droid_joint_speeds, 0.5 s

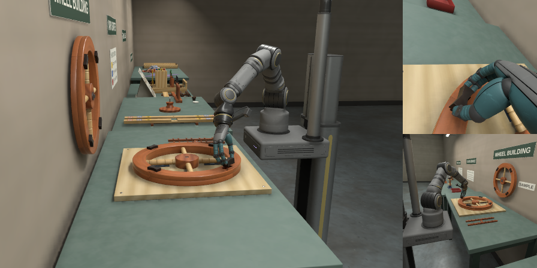R joints -61 39 -17 84 50 31 -25, 378 476 78, -28 19 -94, 69 72 -6, 34, tips 13 15 104, 18 61 105, 4 62 105. Torso joints 523. Base. Camera 629 1592 463, -14 -96 -26, -99 14 1

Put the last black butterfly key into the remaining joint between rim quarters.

[0.00, 0.03, -0.01, -0.01, -0.01, -0.02, 0.01, 0.77, 0.000, 0.000, 0.000, 0.000, 0.000, 0.000, 0.000, 0.000, 0.000, 0.000, 0.000, 0.000, 0.000]
